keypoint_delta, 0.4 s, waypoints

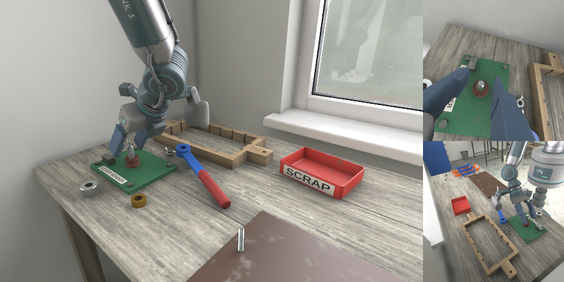R -193 269 586, -45 77 46, 72 1 69, 47. Camera 333, -1 42 91, 100 3 0

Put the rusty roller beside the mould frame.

R497530497501499502501499502
